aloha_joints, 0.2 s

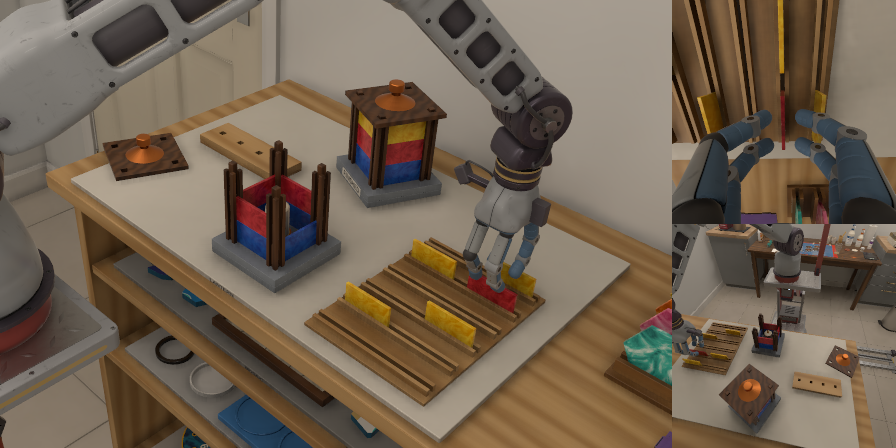R joints 29 55 80 1 45 -29, 789 -316 938, 0 1 -100, 100 0 0, 25, tips 19 -20 146, 18 21 146, -18 20 146, -18 -20 146. Torso joints 534. Camera -44 -733 1624, 62 54 -57, 68 -73 5
[0.500, 0.954, 1.402, 0.009, 0.789, -0.509, 0.20, 0.019, -0.020, 0.146, 0.018, 0.021, 0.146, -0.018, 0.020, 0.146, -0.018, -0.020, 0.146, 0.534]

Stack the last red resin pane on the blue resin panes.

[0.500, 0.960, 1.402, 0.009, 0.784, -0.511, 0.20, 0.019, -0.021, 0.146, 0.018, 0.020, 0.146, -0.018, 0.020, 0.146, -0.018, -0.020, 0.147, 0.534]
